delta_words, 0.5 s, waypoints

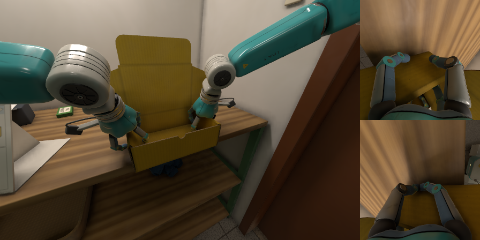R 75 233 407, -12 93 34, -61 20 -76, 25, tips 0 -7 122, 7 0 122, 0 31 121, -28 0 122. L -148 208 302, -2 84 54, -93 -21 29, 63, tips 0 33 124, 35 0 123, 0 -43 123, -35 0 123. Base. Head -16 28. Camera 1103, 0 46 89, 100 0 0

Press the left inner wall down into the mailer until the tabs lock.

R right 1 down 17 tipaway 1 cw 1 tipleft 1 close 1t500501499i493500497m500500500r508500498 L left 3 down 9 away 1 tipnear 2 ccw 1 tipleft 3 close 10t500489500i491500500m500499500r509500500 B500500500
